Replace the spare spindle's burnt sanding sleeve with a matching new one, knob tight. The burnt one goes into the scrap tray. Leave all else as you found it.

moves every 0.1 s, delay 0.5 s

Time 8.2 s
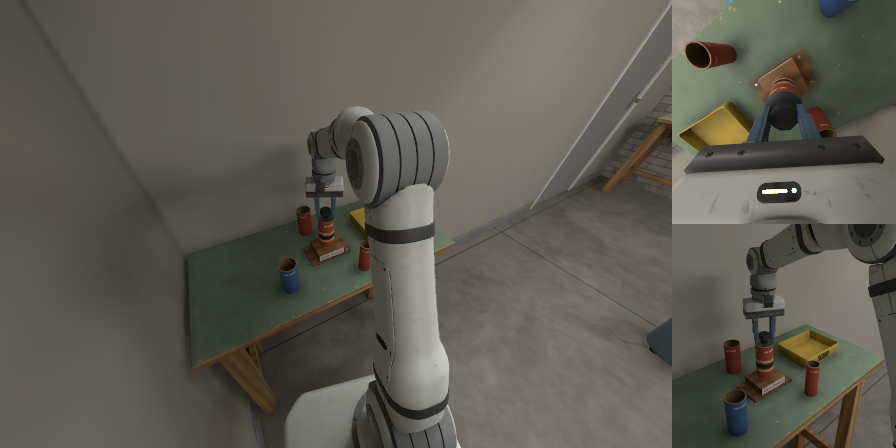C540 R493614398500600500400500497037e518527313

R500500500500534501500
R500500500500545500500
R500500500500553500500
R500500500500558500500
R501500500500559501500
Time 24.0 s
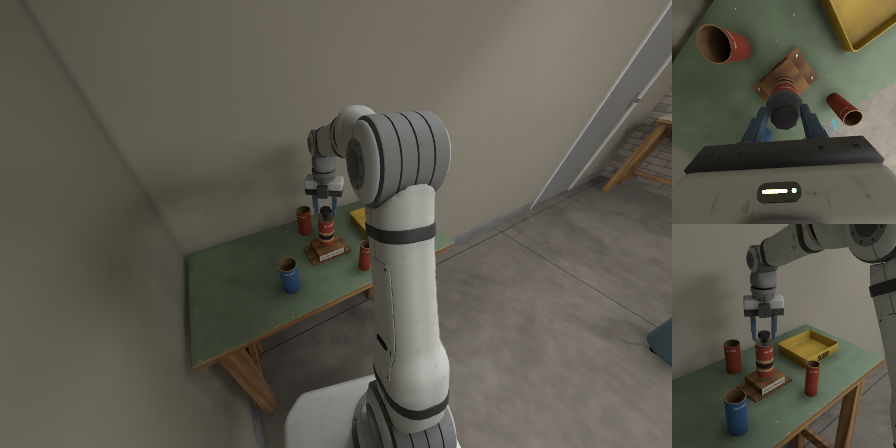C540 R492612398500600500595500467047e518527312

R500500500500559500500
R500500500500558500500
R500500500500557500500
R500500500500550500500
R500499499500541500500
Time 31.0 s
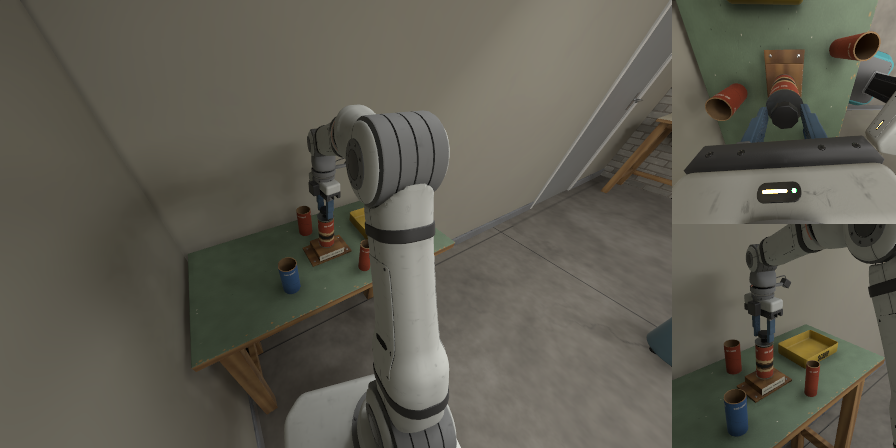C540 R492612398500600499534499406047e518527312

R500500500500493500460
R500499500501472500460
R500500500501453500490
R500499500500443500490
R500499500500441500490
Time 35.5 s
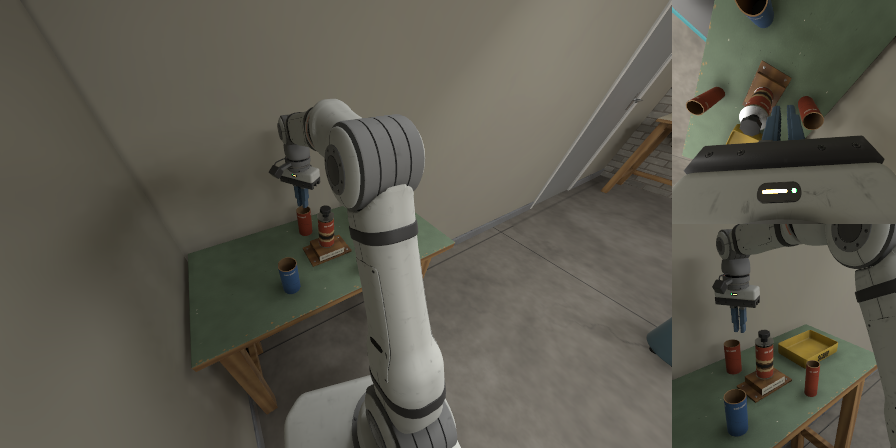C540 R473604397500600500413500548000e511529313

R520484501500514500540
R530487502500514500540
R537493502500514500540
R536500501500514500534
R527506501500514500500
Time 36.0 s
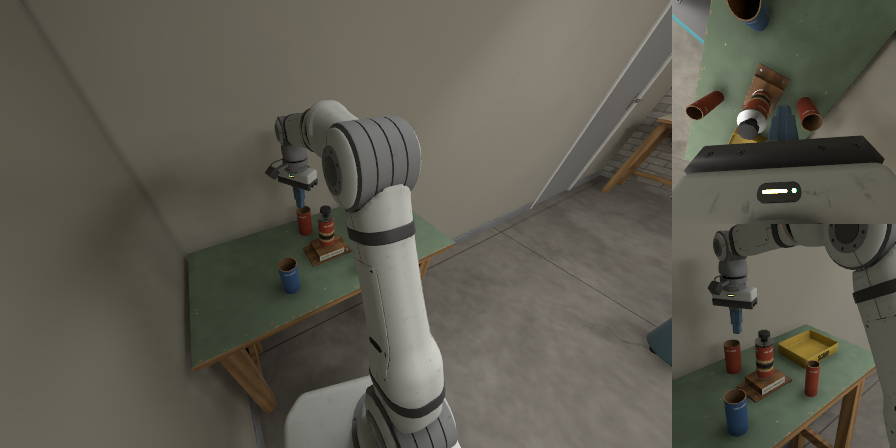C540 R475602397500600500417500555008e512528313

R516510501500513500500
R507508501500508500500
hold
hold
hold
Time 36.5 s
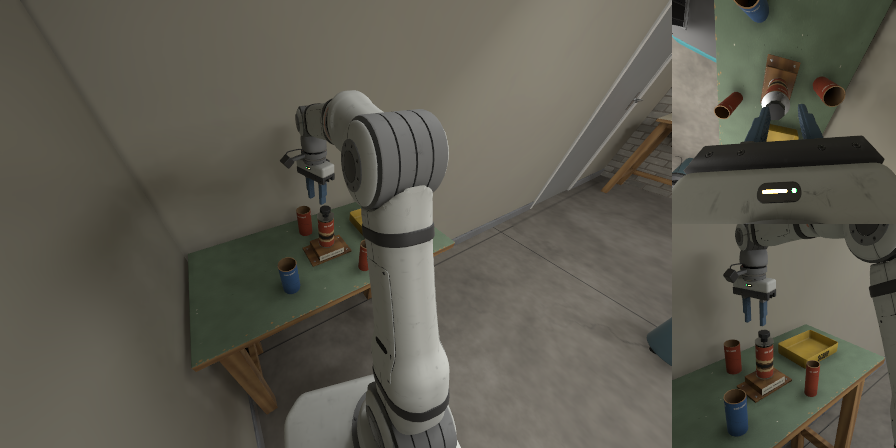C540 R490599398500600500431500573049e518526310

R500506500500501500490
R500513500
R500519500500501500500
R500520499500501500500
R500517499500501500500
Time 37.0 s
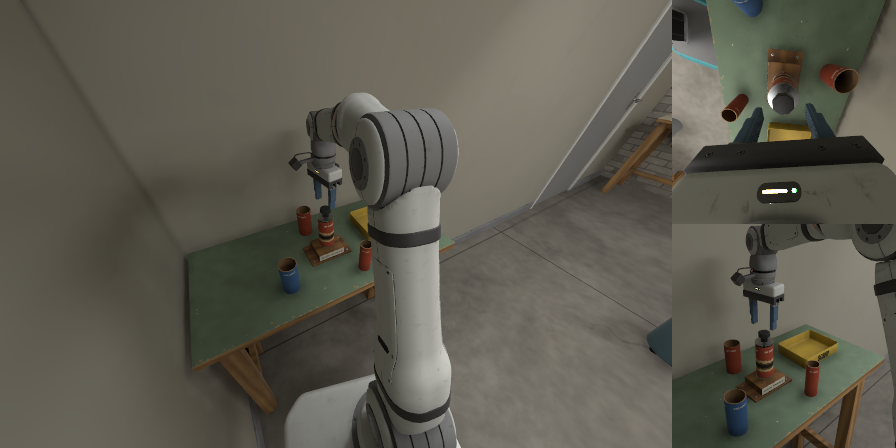C540 R492602398500600500439500579060e519526310

R500512500500501500500
R500507500500501500500
hold
hold
R500499500
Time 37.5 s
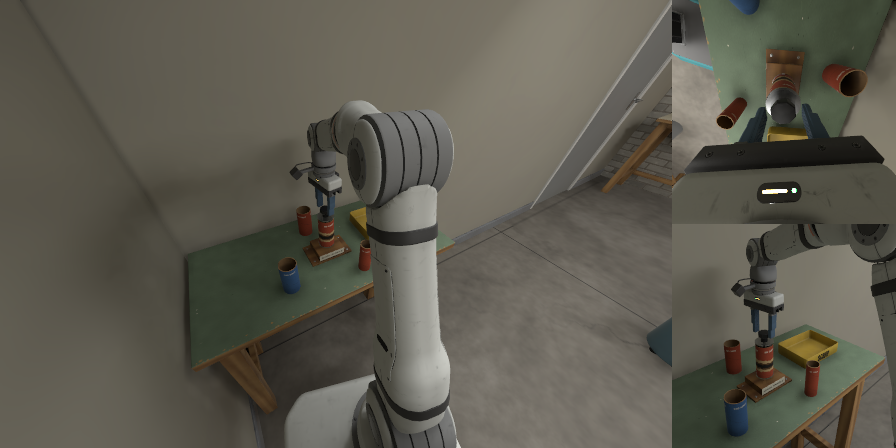C540 R492610398500600500440500580050e518527312

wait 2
R500500500500500500460
R500500500500500500460
R500500500500500500460
R500500500500500500460
R500500500500500500462
hold
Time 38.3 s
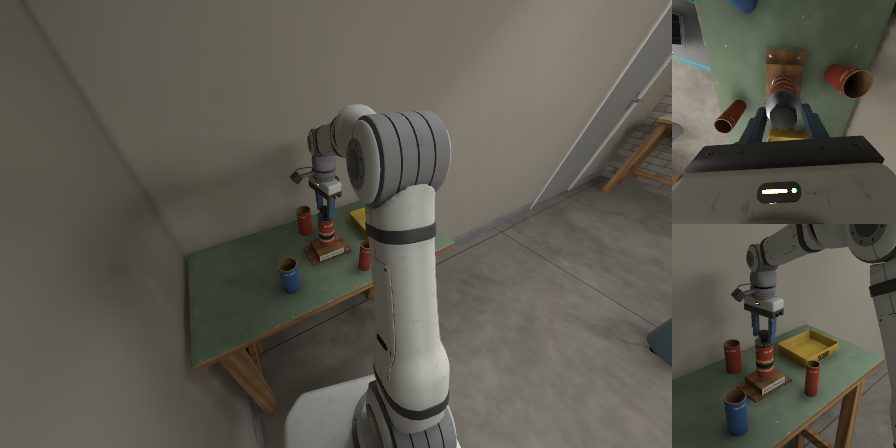C540 R492612398500600500441500581050e518527312

R500499500
R500497500
R500496500
hold
hold
hold
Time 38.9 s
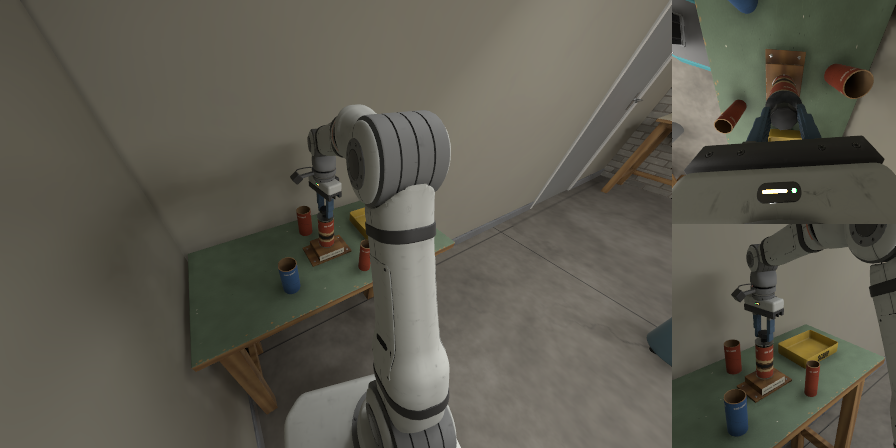C540 R493612397500600500441500581037e518527312

R500499500500523500500
R500500500500545500500
R500501500500556500500
R500501500500557500500
R500501500500559500500
R500500500500559501500
R500500500500558501500
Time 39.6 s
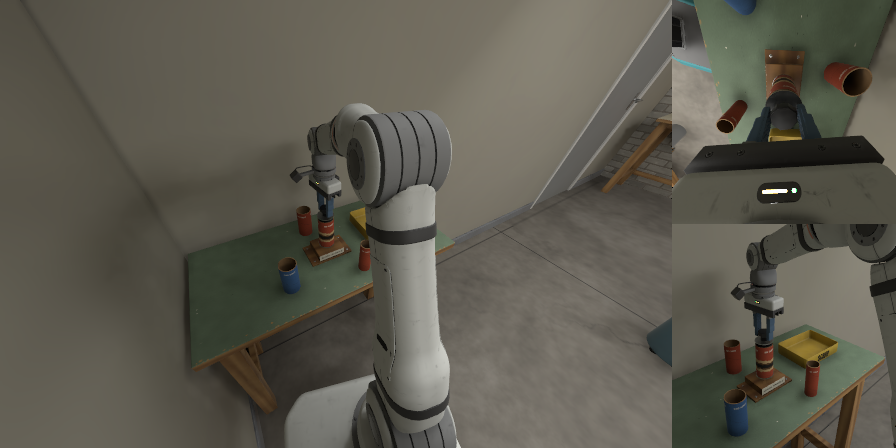C540 R493611398500600500459500591037e518527312

R500500500500558500500
R500501500500559500500
R500501499500559501500
R500500499500558501500
R499500500500551501500
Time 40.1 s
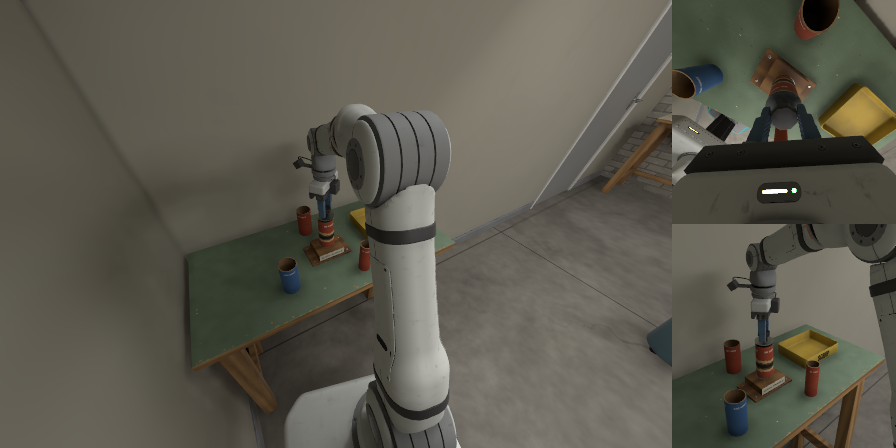C540 R492611398500600500557500582037e518527312

R499500500500520501500
R499499500500484501500
R499499500500458501500
R499499500500446500500
R499498500500442500500
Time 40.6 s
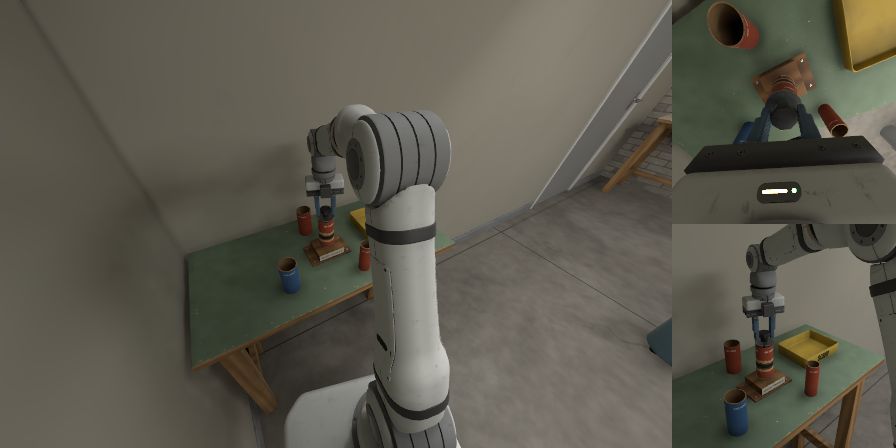C540 R493612398501600500600499493037e518527312

R499498500500441500500
R500498500500441500500
R500499500500442500500
R500499500500442499500
R500499500500441499500
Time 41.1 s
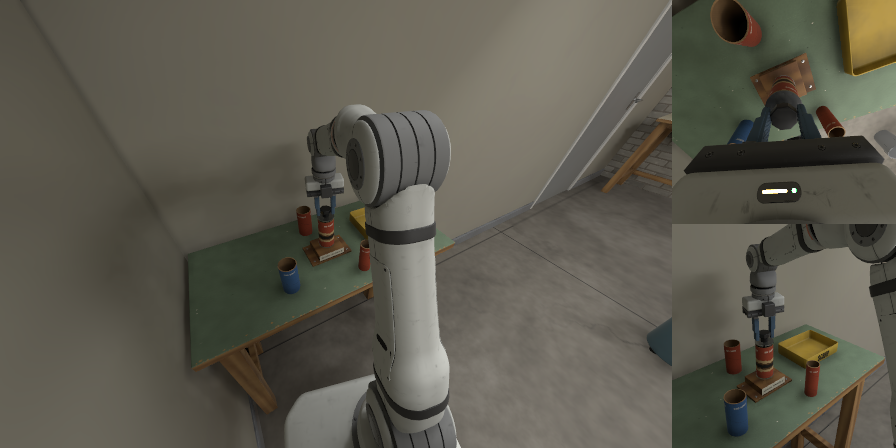C540 R492612398500600500592500539037e518527312

R500498500500441500500
R500498500500442500500
R500498500500442500500
R500499500500441500500
R500499500501441500500
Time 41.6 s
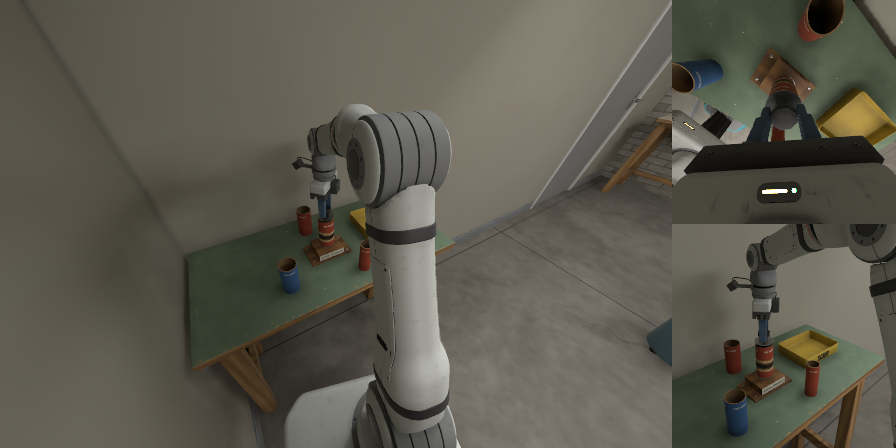C540 R492611398500600500513500599037e518527312

R500499500501443500500
R500498500501451499500
R500499500500461500500
R500499500500477500500
R500499500500491500500
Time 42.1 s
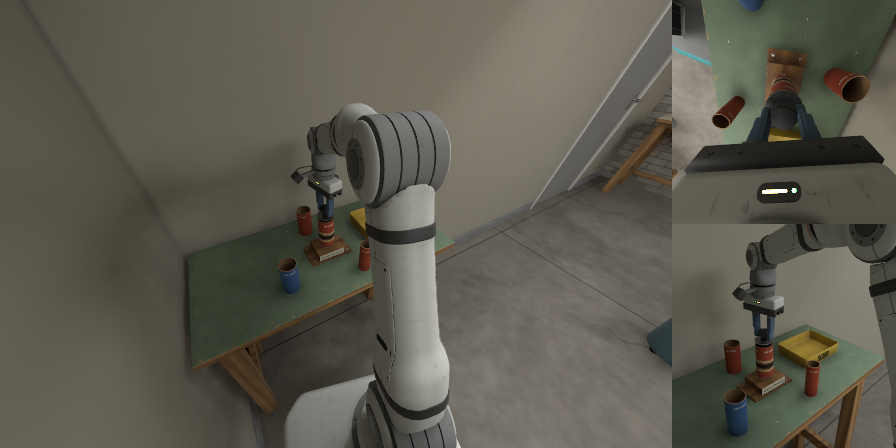C540 R492611398500600499421500561037e518527312

hold
hold
R500495500
R500490500500501500500
R499485500500508500500
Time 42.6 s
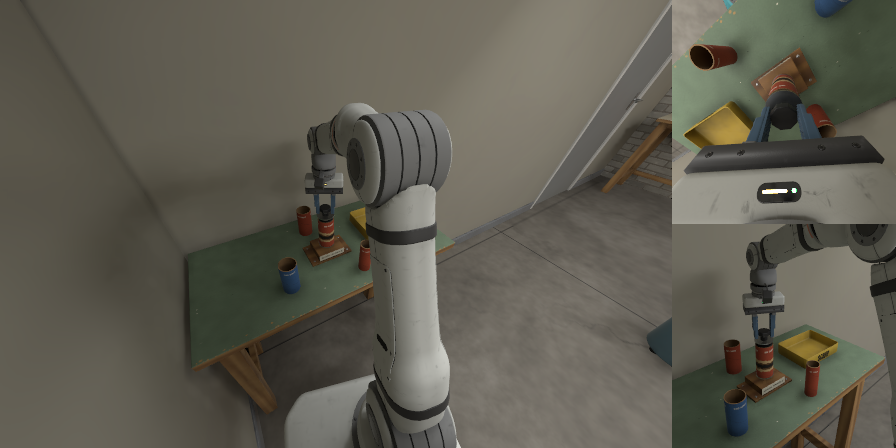C540 R492610398500600500400500498037e518527312

R496484500500516500500
R487483499500520500500
R476484499500520500500
R465492498500520500500
R458502498500520501500
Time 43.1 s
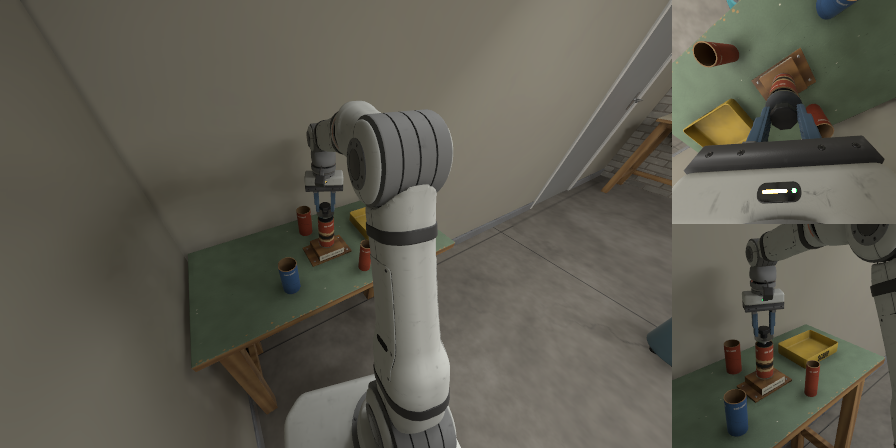C540 R492607398500600500400500502037e518526311

R456512498500520501500
R457518498500520501500
R460523498500520500500
R462527498500520500500
R466531499500520501500
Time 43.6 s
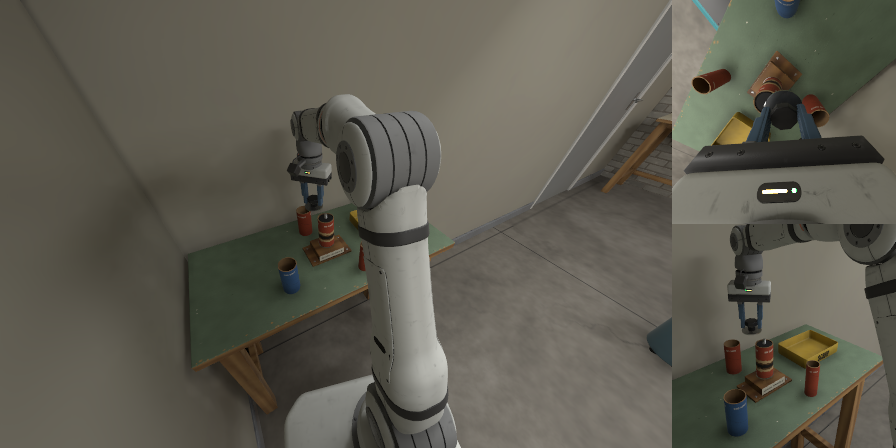C540 R479602397500600500407500537037e513528312

R469534499500520501500
R473537499500520500500
R476539499500520500500
R481541499500520501500
R485542499500520501500
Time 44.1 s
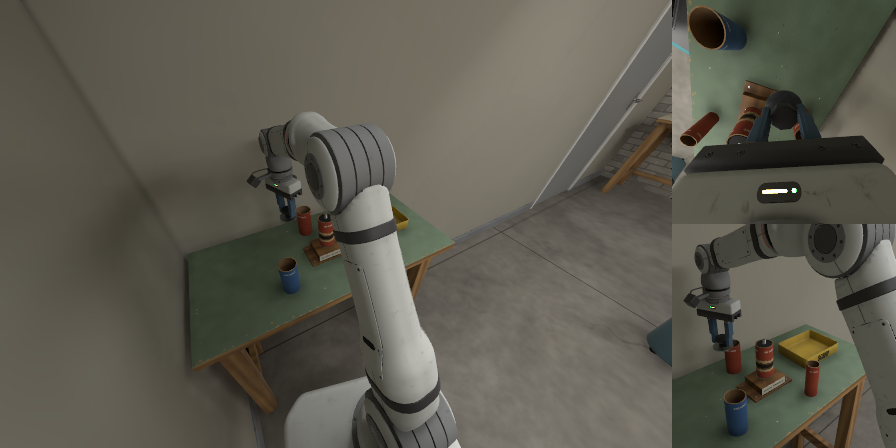C540 R457616396500600500428500570037e503533318

R489542499500520500500
R493541499500520500500
R497534500501519500500
R499527500501519500500
R499518500500520500500
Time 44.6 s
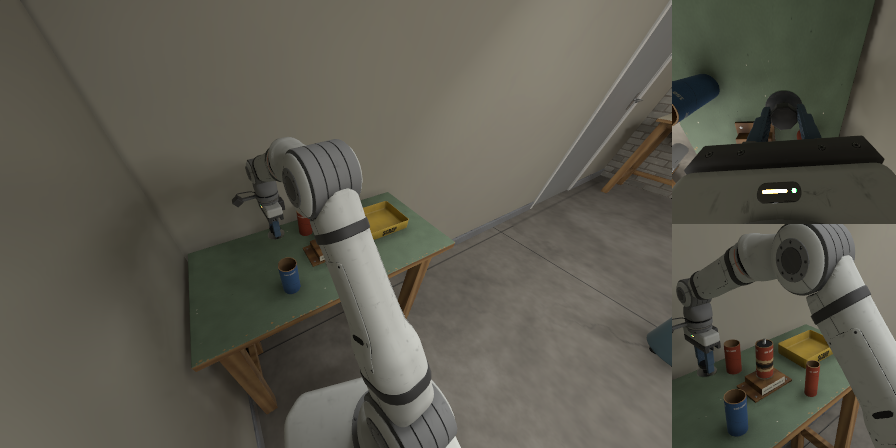C540 R447635396500600500455500589037e495541325

R500511500500519501500
R500504500500512501500
hold
hold
R500500500
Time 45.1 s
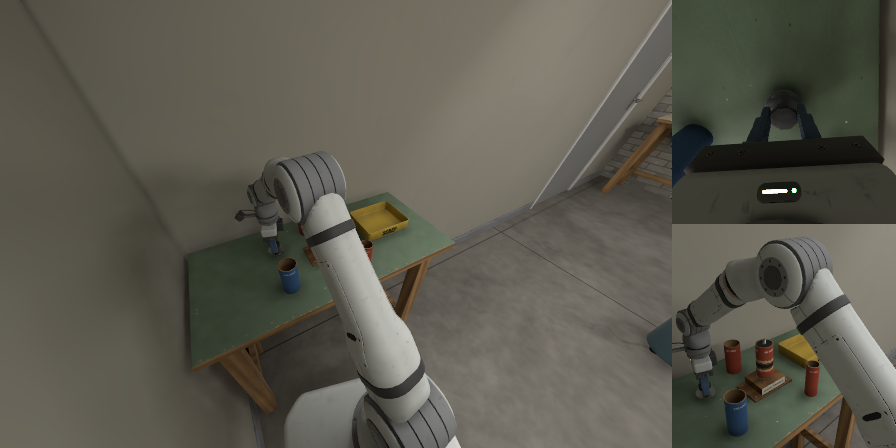C540 R445652396501600500489500599037e490547330

hold
hold
hold
R500500500500500500511
hold
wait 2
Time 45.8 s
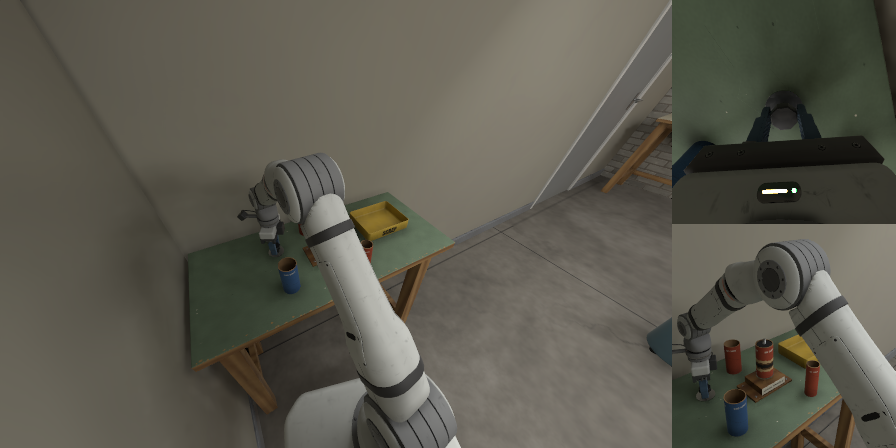C540 R445653396500600500499500600037e490547330

R500499500500501500524
R500494500500506500500
R500486499500514500500
R502474499500518500500
R503464500500520500500
R508457500500520500500
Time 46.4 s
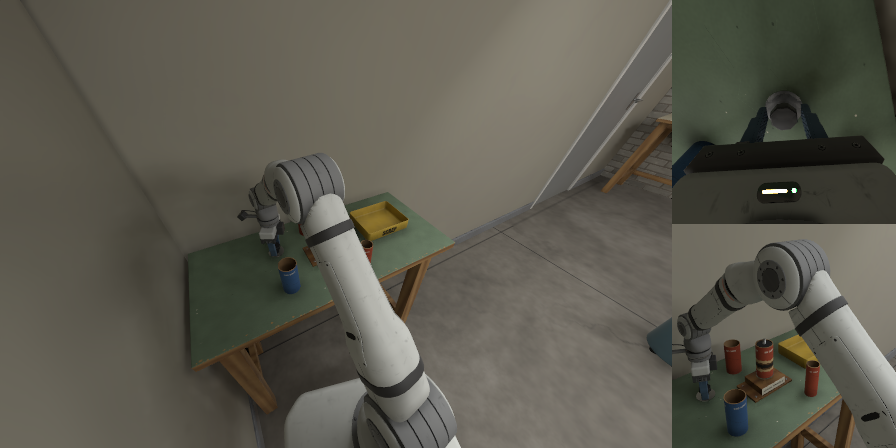C540 R445653396500600500500500600052e490547330

R513455500500520500500
R519455500500520500500
R524457501499520500500
R529460501499519500500
R533463502500519500500
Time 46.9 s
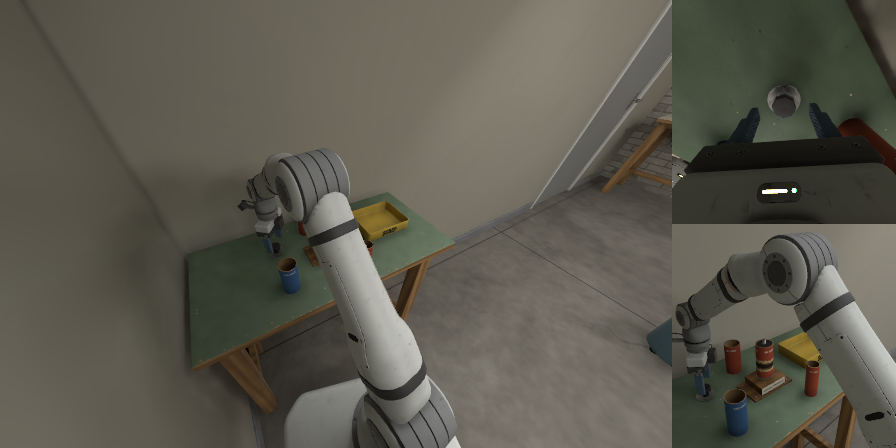C540 R446641396500600500526500596072e494542325

R537467501500520500500
R539471501500520500500
R542476502500520500500
R544481502500519499500
R546490502499519499500
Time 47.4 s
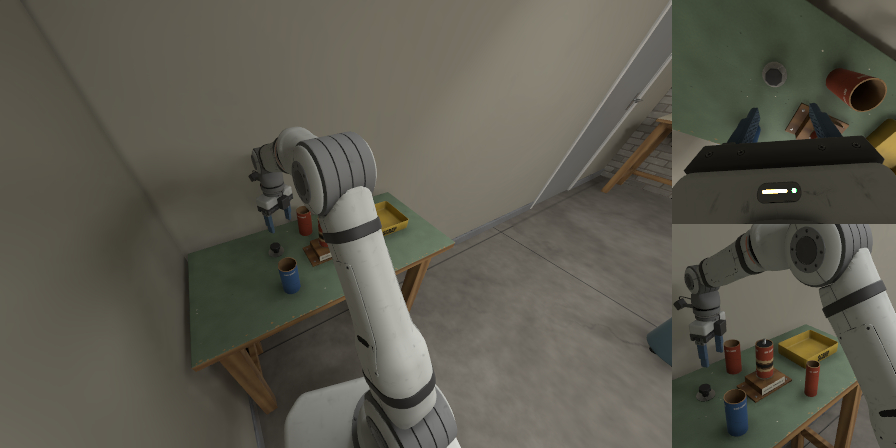C540 R457619396500600500558500581072e504533318

R545499502499520500500
R536513502500520500500
R524526501500520500500
R512536500500519499500
R505539500500519499500
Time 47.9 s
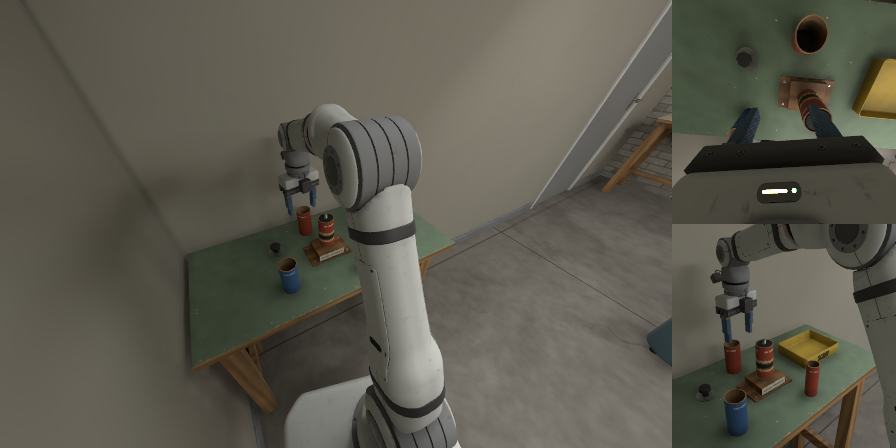C540 R479606397500600501583500556072e514528313

R501534500500519500500
R499526500500519500500
R500515500500514500500
hold
hold
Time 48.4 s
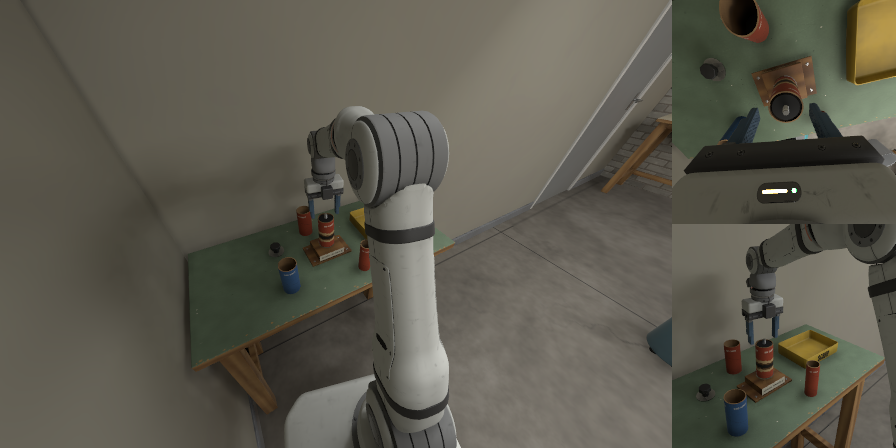C540 R493617398500600500597500523072e517528314

hold
R500499500500500500480
hold
hold
hold
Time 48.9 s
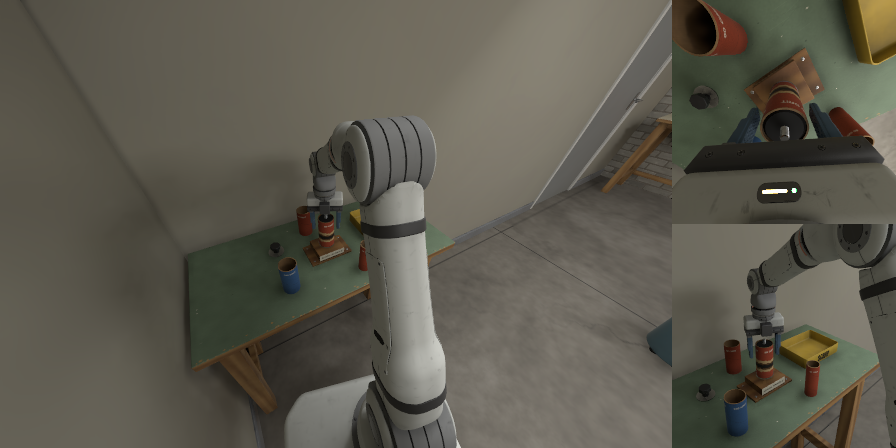C540 R493627398500600500600500500072e517529317

hold
hold
hold
R500500500500500500496
hold
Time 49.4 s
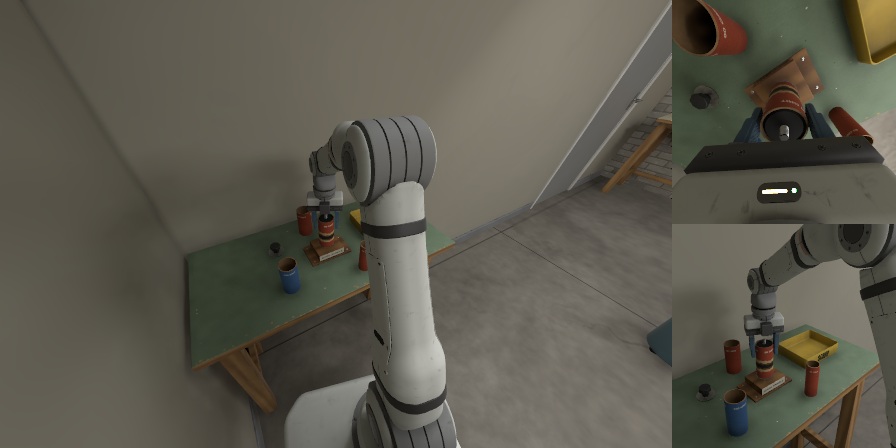C540 R493627398500600500600500500055e517529317

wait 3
R500491500
R500480500
R500465500
R500456500
R500449500
R500448499
R500451499
R502458501
R509471507
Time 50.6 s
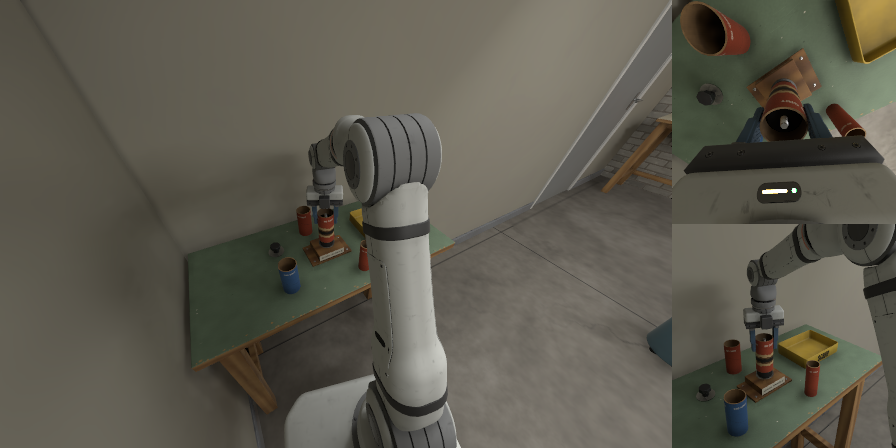C540 R493614398500600500600500500055e518527313

R519484514
R530498522
R538508527
R541515530
R541519530
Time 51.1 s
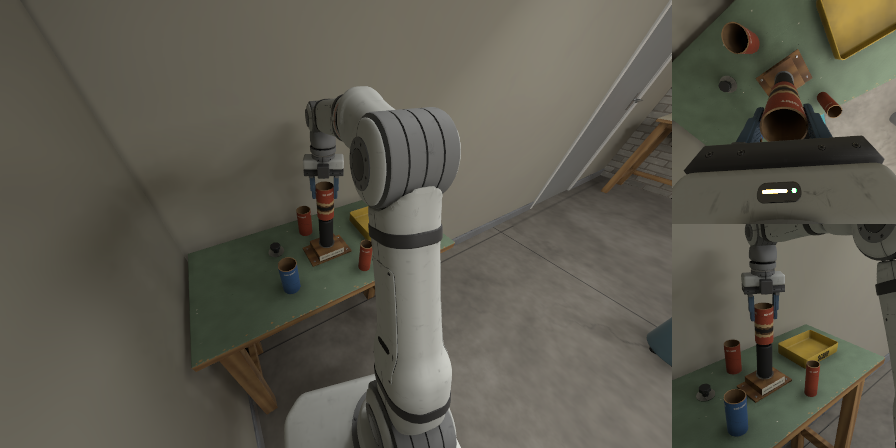C540 R494591399500600500600500500055e519526310

R540521529
R540523528
R539525528
R539526527501500500500
R538528527
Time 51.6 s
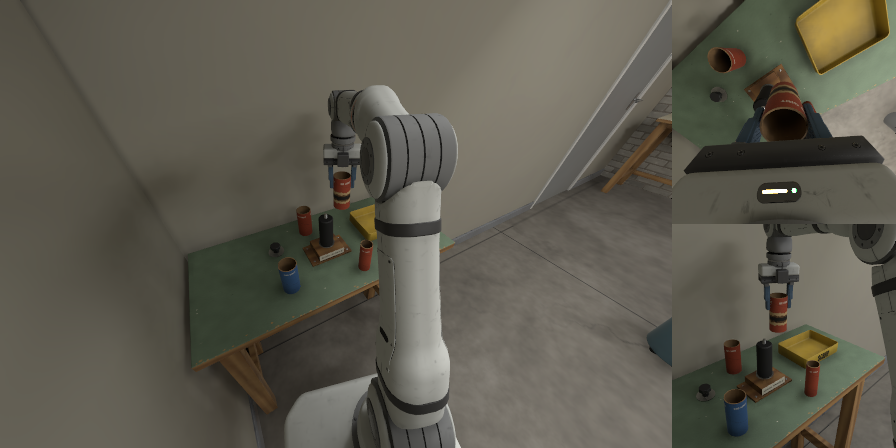C540 R510594411500600499600500500055e524531321

R536529526
R533530524
R529530521
R521526515
R512520509
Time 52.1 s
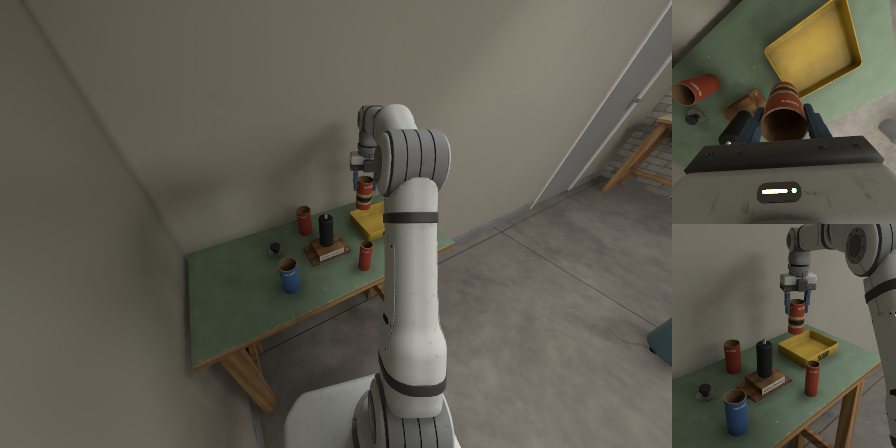C540 R531607425500600500600500500055e532540334

R505511504
R502504500
hold
hold
hold
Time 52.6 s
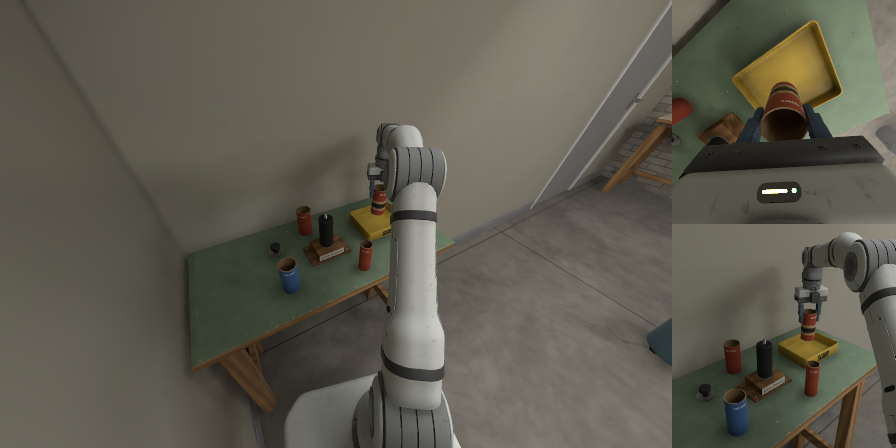C540 R545622436500600500600500500055e537550344

R500500500
R500501500
R500508500
R500517500
R500526500
R500528500
R500523500
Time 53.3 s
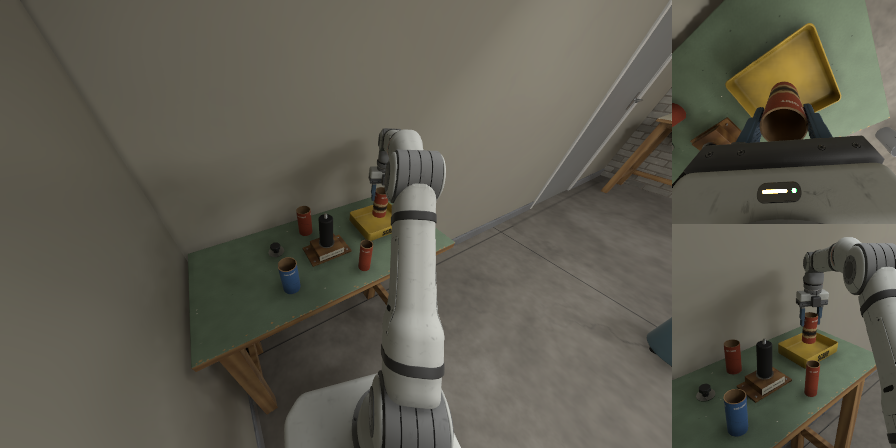C540 R546624436500600500600500500055e538550345

R500516499
R500508499
hold
hold
R500501500499500500511
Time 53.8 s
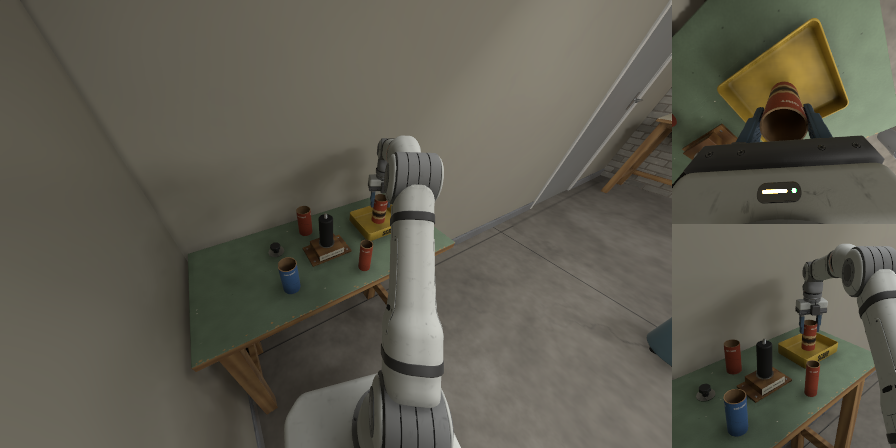C540 R546634436500600500600500500055e538553347

hold
hold
hold
hold
hold
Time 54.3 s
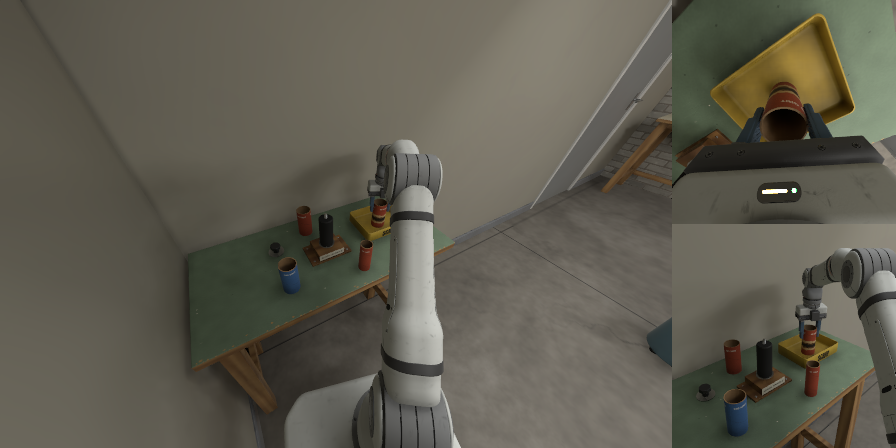C540 R546637436500600500600500500055e538553347

R500494500500500500514
R500485500
R500473500
R499462499
R491459498500499500500
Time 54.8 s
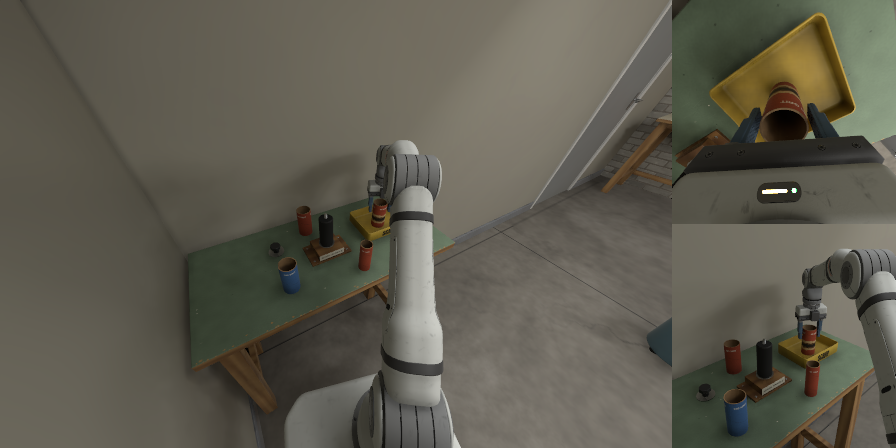C540 R546638436500600500600500500066e538553347

R477461496
R463469495
R454478493
R449487492
R447493491
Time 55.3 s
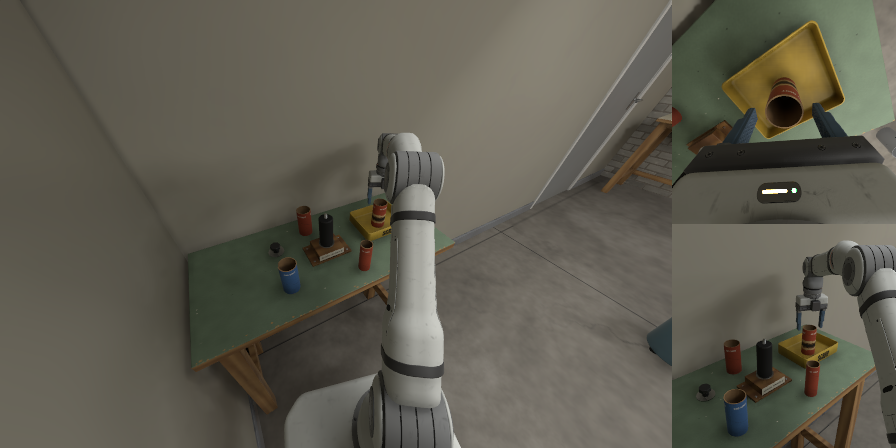C540 R543621436500600500600500501080e537550345

R446496491
R446499492
R445502492
R446504492
R446506491
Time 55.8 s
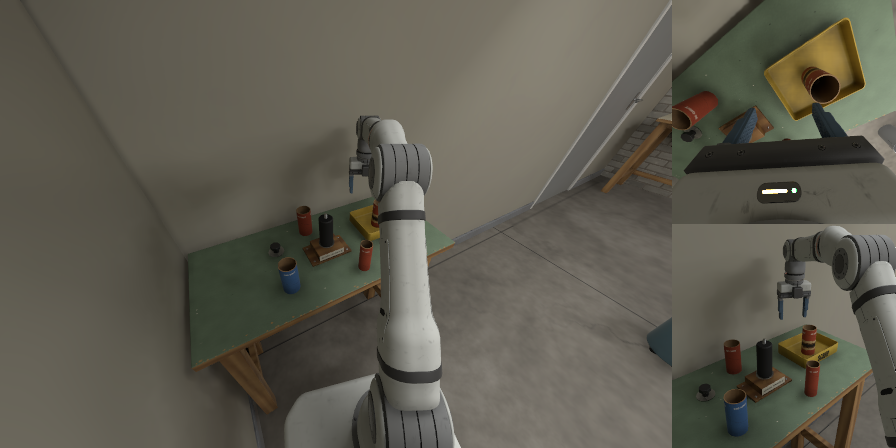C540 R521613433500600500600500501080e527545340

R447508492
R448511492500499501500
R451514493
R460515494
R473516495
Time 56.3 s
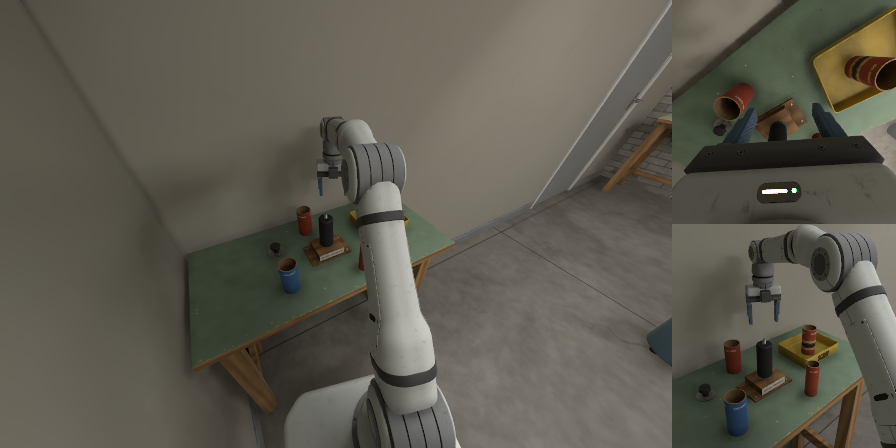C540 R493614428500600500600500501080e515545339

R486513497
R495507499
hold
R500500500
hold
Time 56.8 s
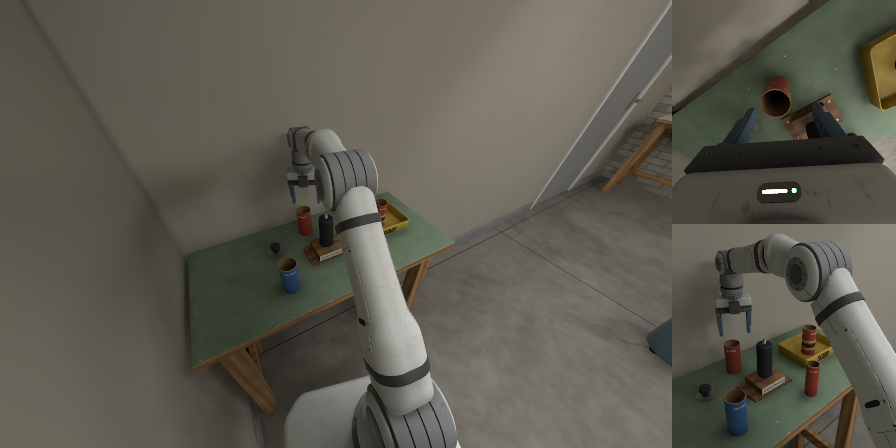C540 R471621425500600500600500502080e505549339

hold
R500508499500500500492
R500518499
R500528499
R500531500
R500527500
R500519500
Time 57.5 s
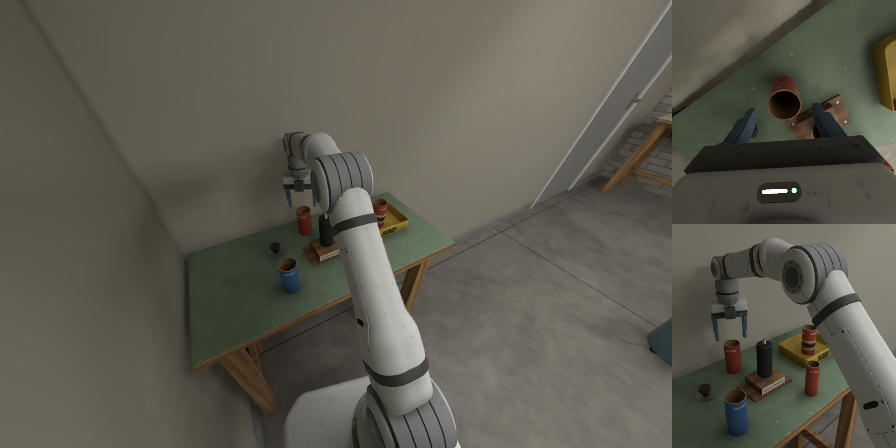C540 R470623425500600500600500502080e504549339

R500510500
hold
hold
hold
hold
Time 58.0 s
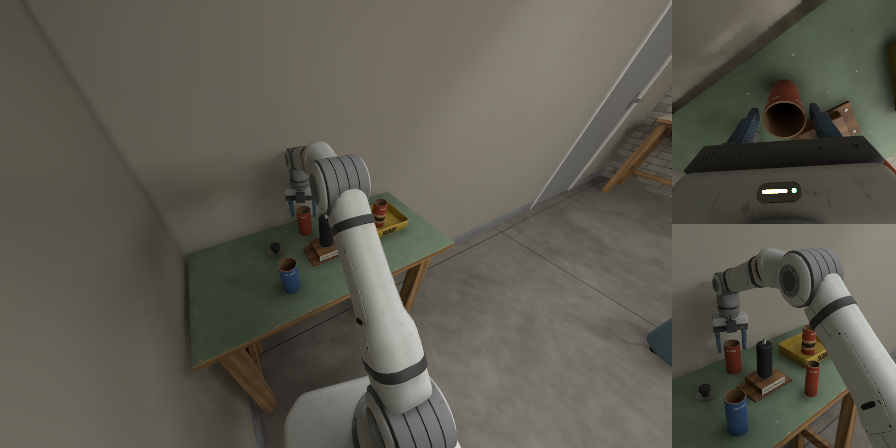C540 R470637424500600500600500502072e503552342

R500499499500500500479
hold
hold
R500500500
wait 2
R500499500
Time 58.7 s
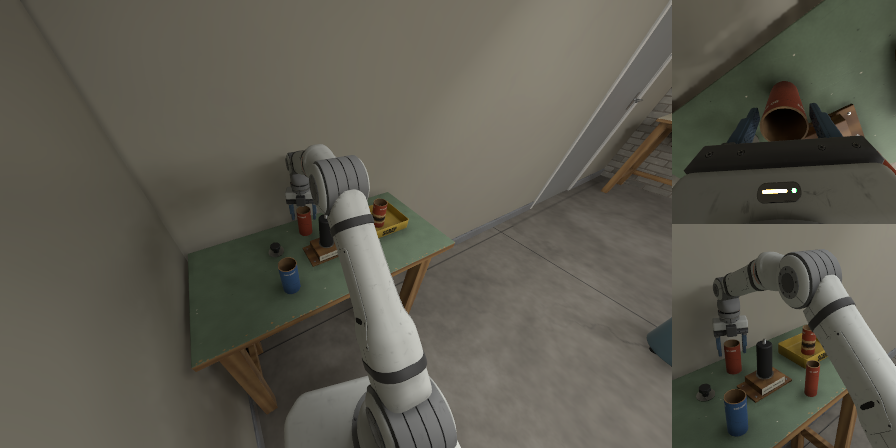C540 R470638424500600500600500502071e503552342

R500490500500500500496
R500479500
R502465498
R503455496
R506448493
R509447489
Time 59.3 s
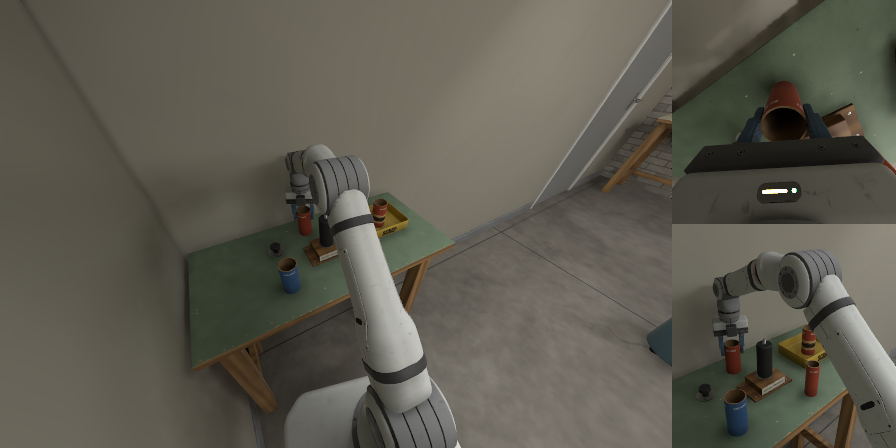C540 R470638424500600500600500502054e503552342

R513448485
R516450481
R521455476
R525461471
R528468467
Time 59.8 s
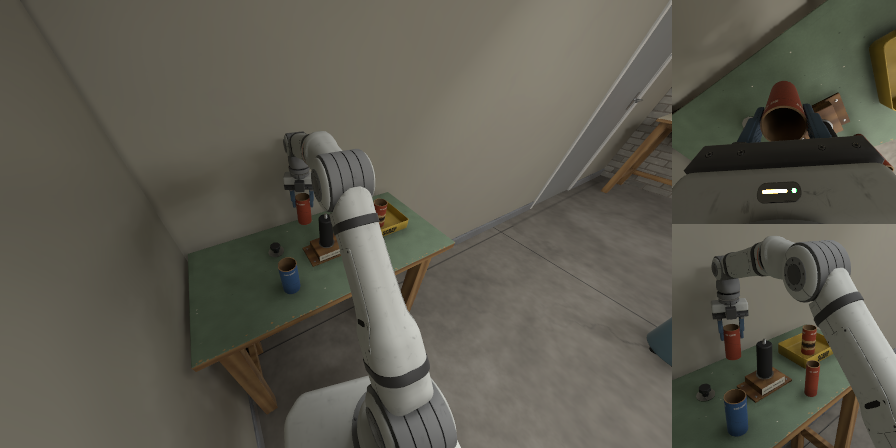C540 R471617422500600500600500502054e506545336

R530477464500500499500
R528492467
R523505473
R513515486
R505519495
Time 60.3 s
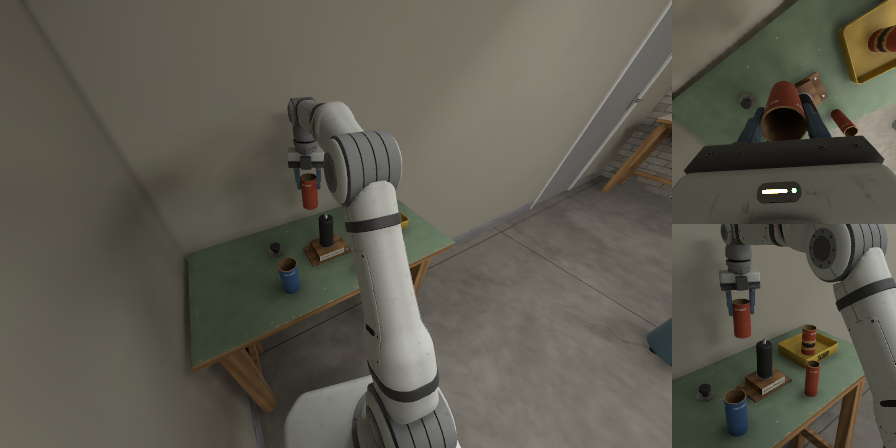C540 R481594411499600500600501502054e513532321

R500514500
R500506500
hold
hold
hold
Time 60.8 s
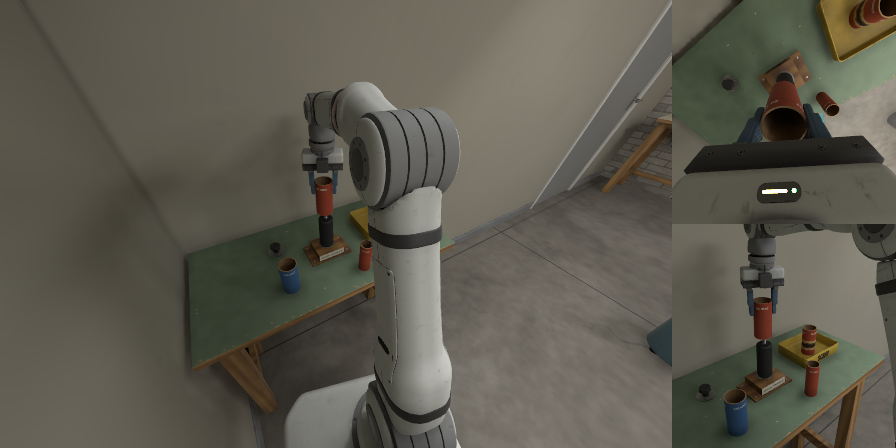C540 R492595398500600500600500502054e519526309

R499503500
R499507500
R500509500
R500507500
R500506499
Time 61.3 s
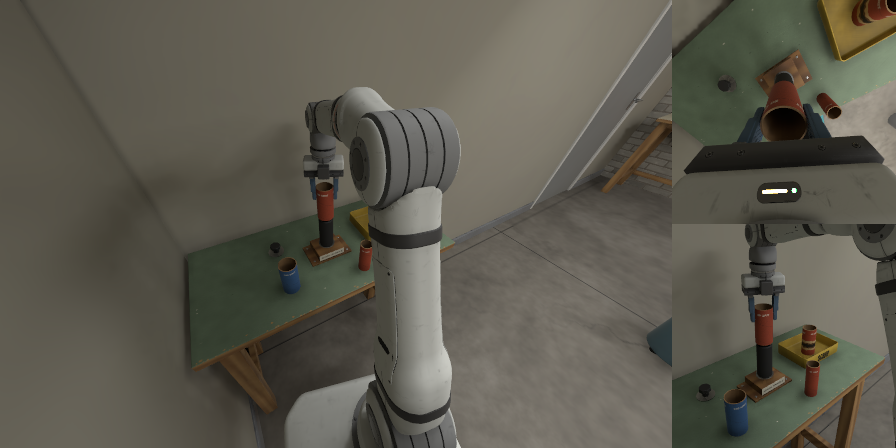C540 R493597398500600500600500502054e519526309

R500507500
R500505500
R500501500500500501500
hold
hold
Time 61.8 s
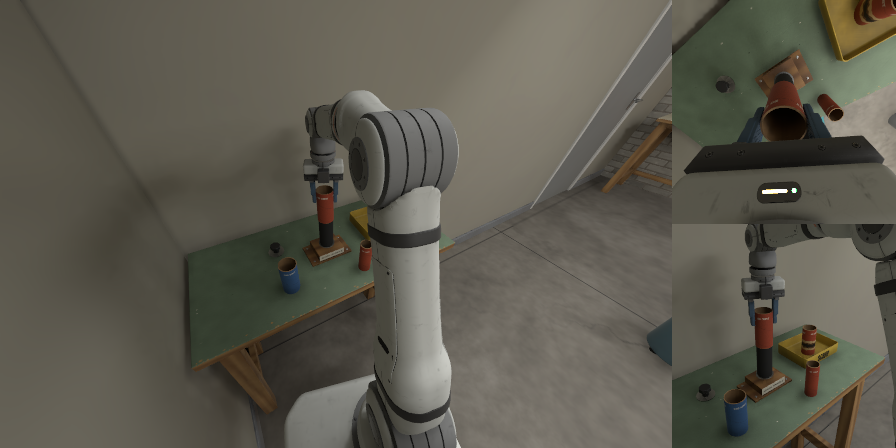C540 R492600398501600500600499502054e518526310

R500510500
R500521500
R500534500
R500540500
R500542500
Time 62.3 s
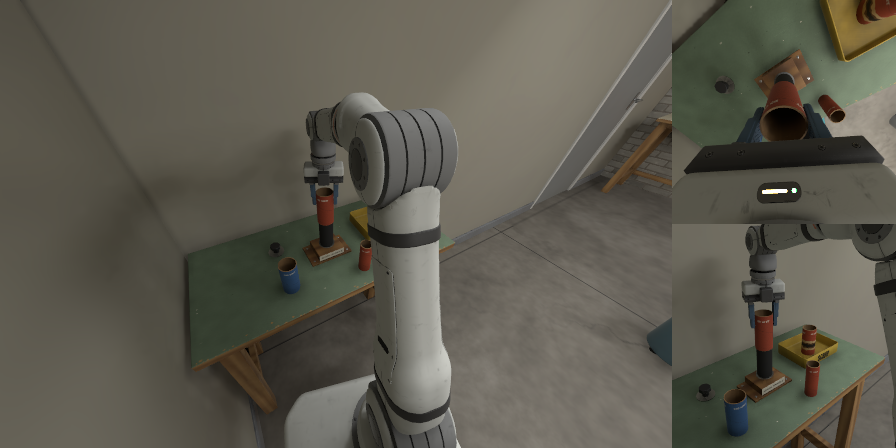C540 R492601398500600500600500502055e519526310

R500539500
R500530500
R500519500
R500509500
hold
